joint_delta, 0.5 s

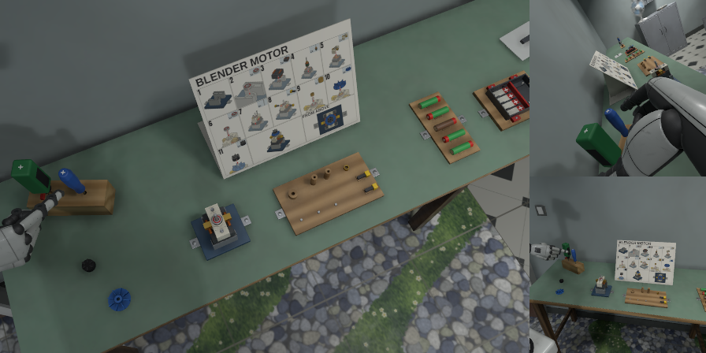R joints -49 59 61 144 -105 48, 736 364 1002, 90 -14 -42, -15 -99 0, 97, tips 22 -14 175, 21 147 177, 9 62 106, -14 57 93, -30 56 84. Torso joints 527. Base. Camera 302 -98 1928, 39 -7 -92, -17 -99 0

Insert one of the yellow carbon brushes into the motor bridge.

R504390764341525544462t500528501i500472501m500500499r500500500l500500499 B500500500
